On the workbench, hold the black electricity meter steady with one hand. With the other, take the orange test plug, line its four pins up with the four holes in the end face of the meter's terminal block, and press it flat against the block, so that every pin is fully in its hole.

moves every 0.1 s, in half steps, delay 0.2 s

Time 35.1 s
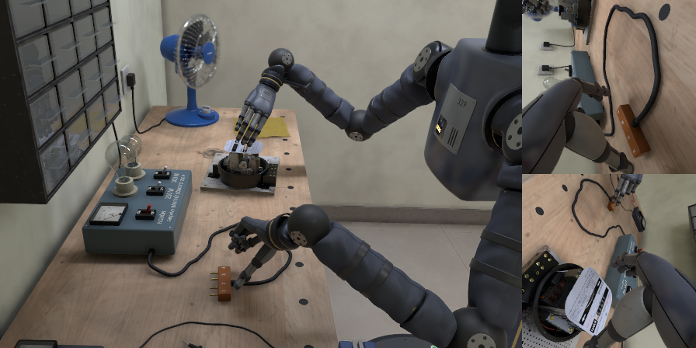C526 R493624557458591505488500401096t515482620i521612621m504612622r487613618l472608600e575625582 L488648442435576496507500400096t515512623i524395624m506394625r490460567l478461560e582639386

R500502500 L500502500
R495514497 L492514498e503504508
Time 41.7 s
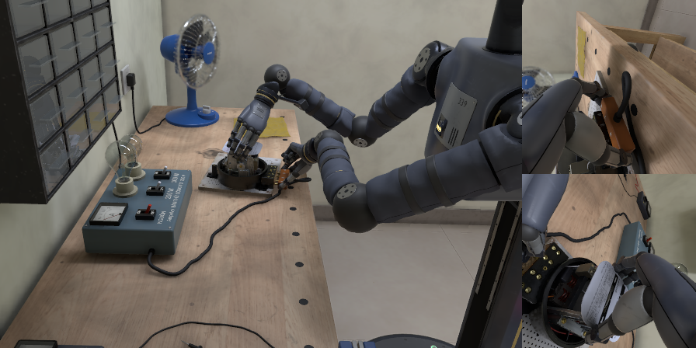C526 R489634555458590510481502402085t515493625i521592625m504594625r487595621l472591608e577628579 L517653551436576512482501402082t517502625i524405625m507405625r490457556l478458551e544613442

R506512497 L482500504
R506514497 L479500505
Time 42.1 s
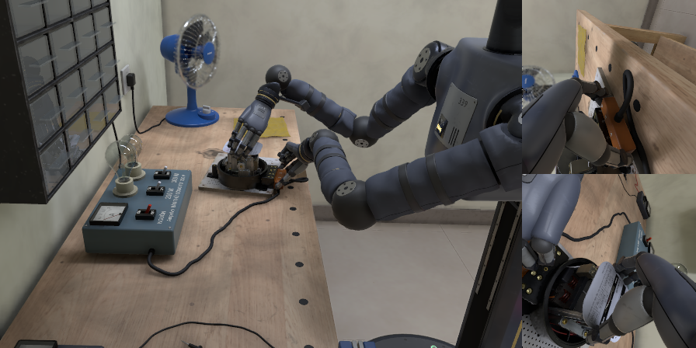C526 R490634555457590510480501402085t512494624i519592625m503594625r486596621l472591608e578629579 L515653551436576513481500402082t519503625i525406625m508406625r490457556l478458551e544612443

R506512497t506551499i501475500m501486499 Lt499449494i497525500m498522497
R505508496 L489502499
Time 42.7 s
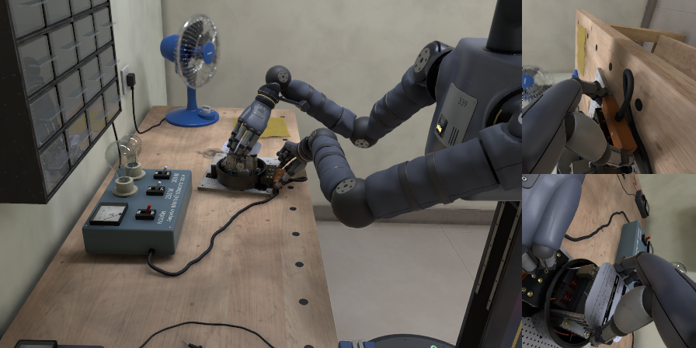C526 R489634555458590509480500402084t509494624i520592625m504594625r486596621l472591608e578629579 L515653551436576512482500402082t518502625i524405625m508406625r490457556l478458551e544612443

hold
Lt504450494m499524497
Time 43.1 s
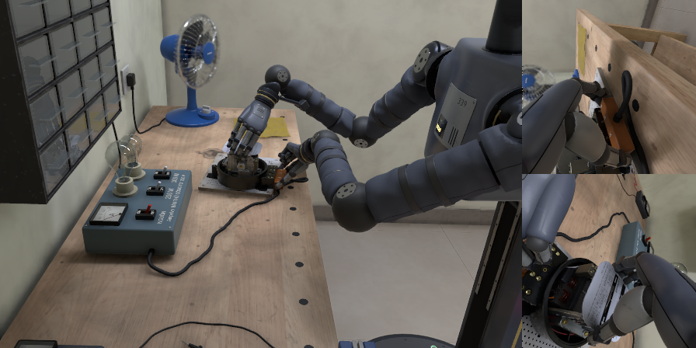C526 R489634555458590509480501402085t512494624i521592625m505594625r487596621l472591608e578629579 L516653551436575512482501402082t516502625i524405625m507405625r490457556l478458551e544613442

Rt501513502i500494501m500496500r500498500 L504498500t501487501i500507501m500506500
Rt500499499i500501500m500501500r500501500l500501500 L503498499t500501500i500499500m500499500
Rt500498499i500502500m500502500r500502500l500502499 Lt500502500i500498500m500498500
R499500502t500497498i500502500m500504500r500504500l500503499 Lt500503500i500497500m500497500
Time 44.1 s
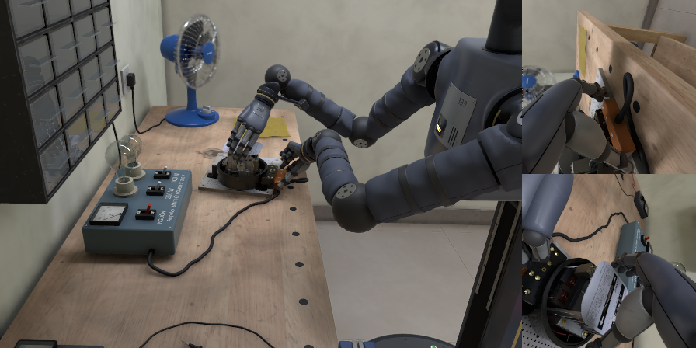C526 R489633555458590508480500402096t513478617i521617618m504614621r487615617l473606601e577628579 L517651550436576512482501402096t516511623i524395625m507394626r490459561l478460554e544613441

R503438511t500502501i500498501l499504497 L530456441l500500502
R503432515t501501501i500499501 L526458428r500500502
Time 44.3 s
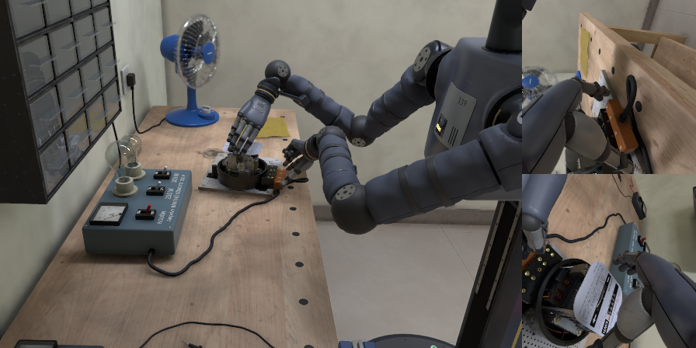C526 R489628556458590508480500402096t515478617i521616618m504615621r487616616l473608600e575627580 L521647546436576513482501402096t515512623i524395624m507394625r490459562l479461557e543613437

R503440520 L520466431r500500502
R502456519l499504497 L515474445r500500502l500500502e486490452
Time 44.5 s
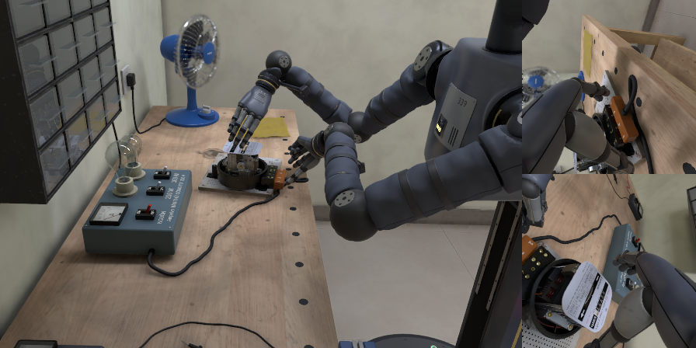C526 R490619558458590508480500402096t515479618i521615619m504615621r487616616l473609599e572624582 L524642537436575513482501402096t515512623i524395624m506394625r490459563l478461558e541613430

R502476513 L507486470r500500502
L501498489
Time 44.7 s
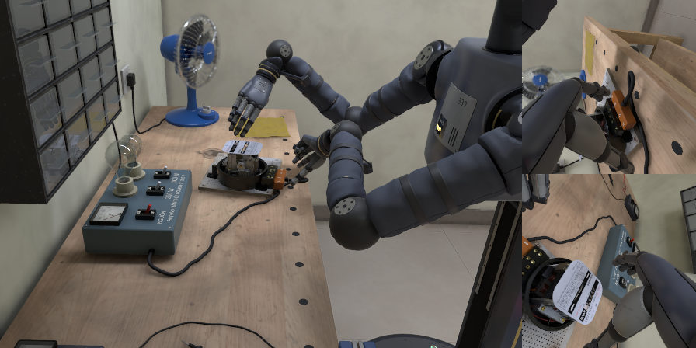C526 R490615559458590508480500402096t516479618i521615619m504615621r487616616l473609599e570621583 L525639532436575513482501402096t515512623i524395624m506394625r490459564l478461559e540612425

Lr500501501
Lr500501501l501500500
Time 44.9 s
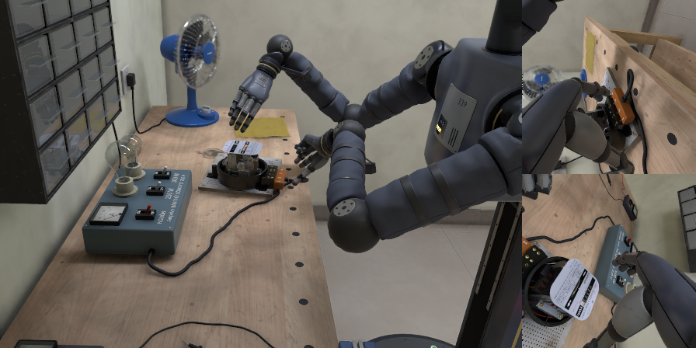C526 R490614560458590508480500402096t516479618i521615619m504615621r487616616l472611598e570621584 L525639531436575513482501402096t515512623i524395624m506394625r490459565l478461560e539612424

hold
hold
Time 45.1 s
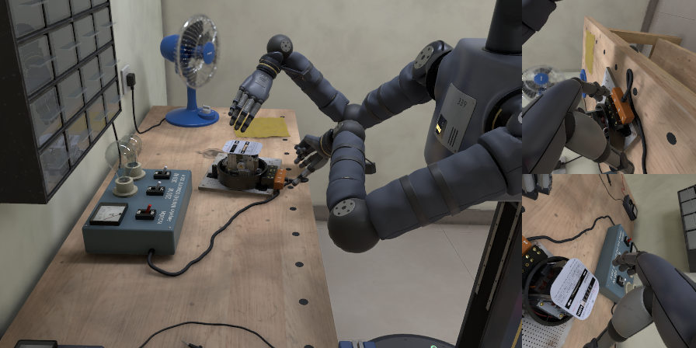C526 R490614560458590508480500402096t516479618i521615619m504615621r487616616l472611598e570621584 L525639531436576512482501402096t515512623i524395624m506394625r490460566l478461560e539612424

hold
hold
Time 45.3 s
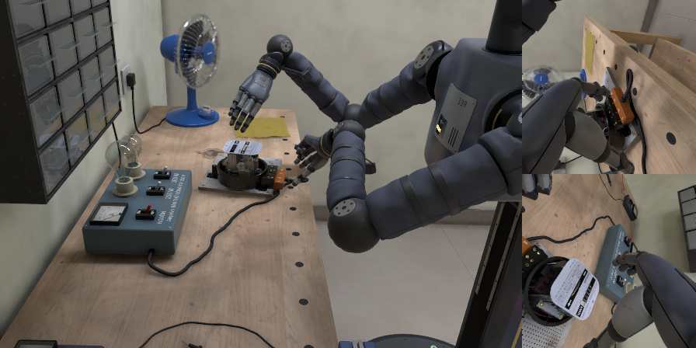C526 R490614560458590508480500402096t516479618i521615619m504615621r487616616l472611598e570621584 L525639531436576512482501402096t515512623i524395624m506394625r490460566l479461560e539612424

hold
hold
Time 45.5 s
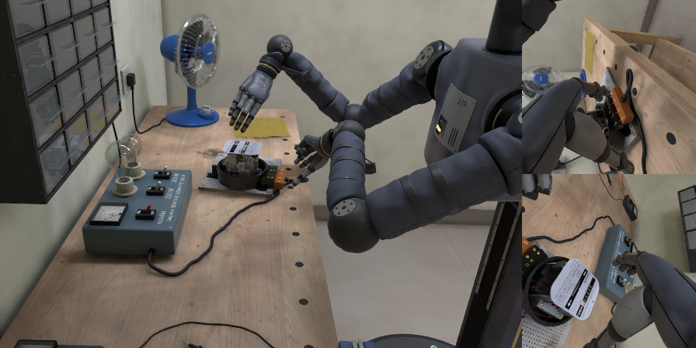C526 R490614560458590508480500402096t516479618i521615619m504615621r487616616l472611598e570621584 L525639531436576512482501402096t515512623i524395624m506394625r490460566l479461560e539612424

hold
hold
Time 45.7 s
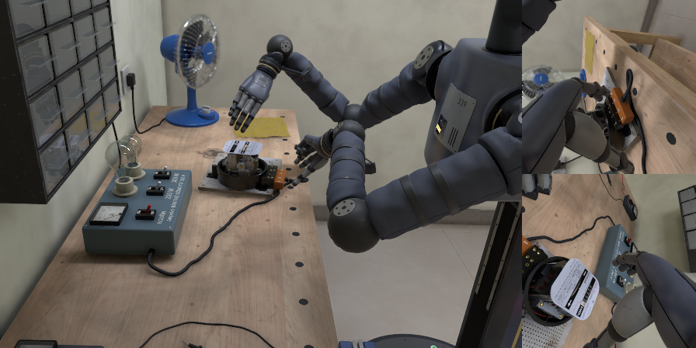C526 R490614560458590508480500402096t516479618i521615619m504615621r487616616l472611598e570621584 L525639531436576512482501402096t515512623i524395624m506394625r490460566l479461560e539612424

done
